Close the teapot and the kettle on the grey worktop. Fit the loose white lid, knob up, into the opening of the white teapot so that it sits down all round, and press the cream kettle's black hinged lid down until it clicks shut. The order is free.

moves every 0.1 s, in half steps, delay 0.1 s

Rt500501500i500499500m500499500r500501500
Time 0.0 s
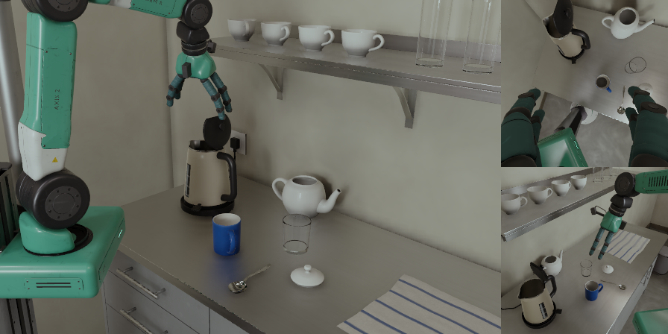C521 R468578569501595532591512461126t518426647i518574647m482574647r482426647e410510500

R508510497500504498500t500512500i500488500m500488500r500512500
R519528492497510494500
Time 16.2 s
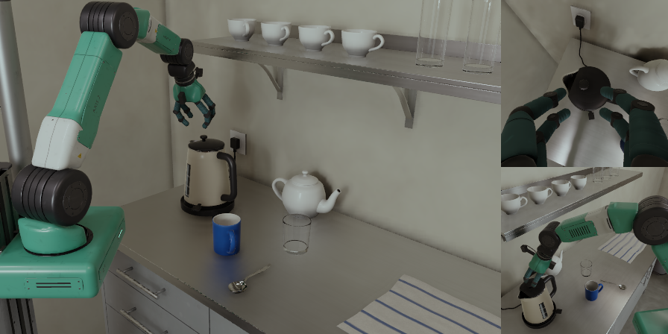C521 R459607637516589542593500463055t518464647i518535648m482534647r482466647e421527544

R475484442496500500500t500501500r500499500
R486490465
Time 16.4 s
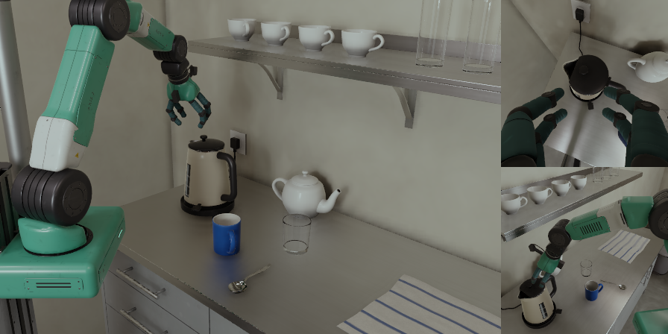C521 R455604629516590541593500463059t518462647i518537647m482536647r482463647e418522537

Ri500499500r500501500
Rm500499500
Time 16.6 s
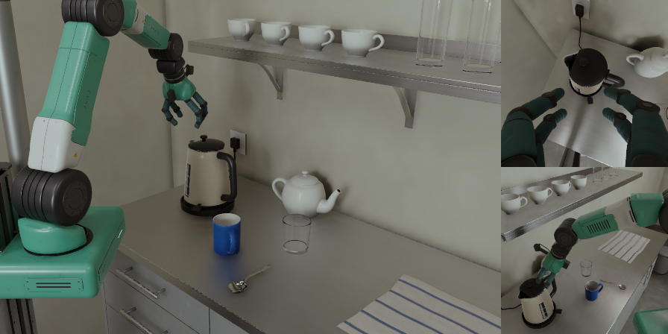C521 R454603625516590540593500463058t518463647i518537647m482537647r482463647e417520534

Rt500501500
Ri500499500
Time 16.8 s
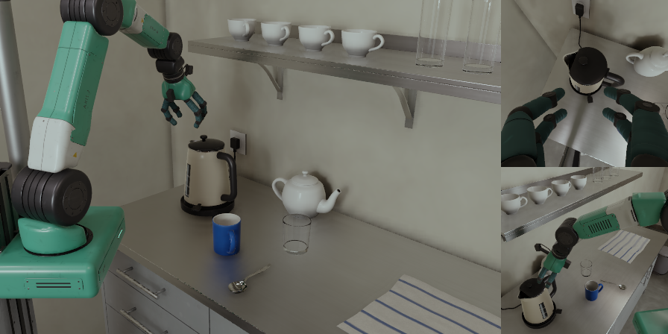C521 R454603624516590540593500463057t518463647i518537647m482537647r482464647e417520534

hold
hold
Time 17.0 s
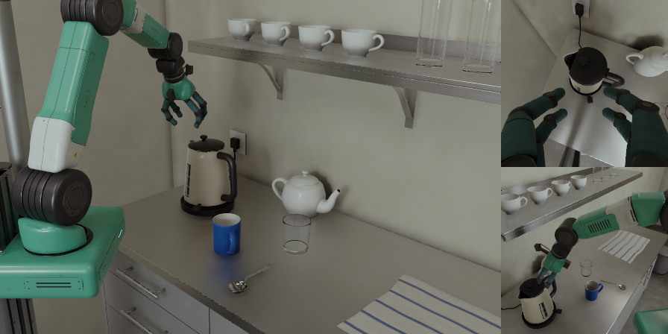C521 R454603624516590539593500463056t518464647i518536647m482536647r482464647e417520534

hold
hold
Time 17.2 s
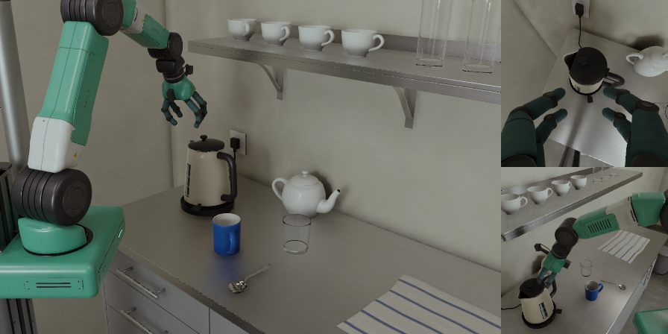C521 R454603624516590539593500463056t518464647i518536647m482536647r482464647e417520534

hold
hold
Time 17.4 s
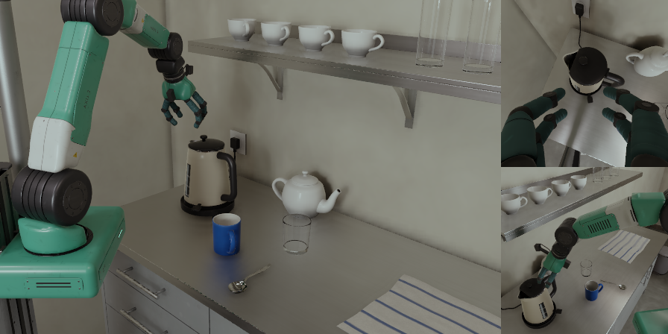C521 R454603624516591539593500463056t518464647i518536647m482536647r482464647e417520534

hold
hold
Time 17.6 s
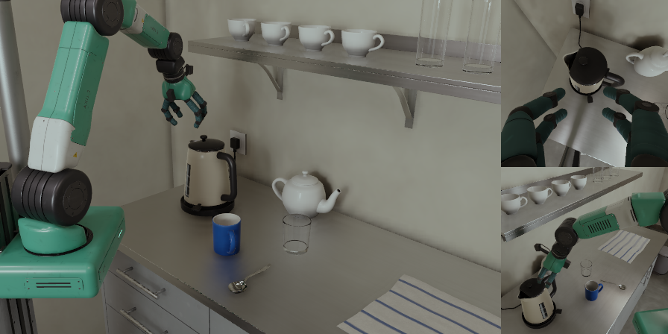C521 R454603624516590539593500463056t518464647i518536647m482536647r482464647e417520534

done
